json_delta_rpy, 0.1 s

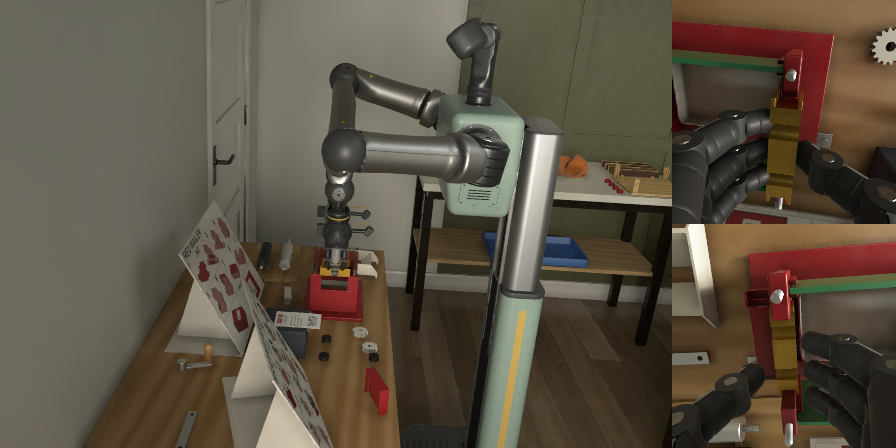R 403 -87 127, -1 -5 -100, 0 100 -5, 27, tips 0 -23 145, 23 21 146, 0 22 147, -23 21 147. L 400 82 139, 0 -10 -100, 0 100 -10, 12, tips 0 15 142, 23 -15 145, 0 -15 146, -23 -15 145. Base. Camera 385 1793 909, 1 -94 -35, -100 -3 6

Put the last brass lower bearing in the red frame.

{"right": {"position": {"x": -0.1, "y": -0.3, "z": 0.0}}, "left": {"grip": 0.00}}
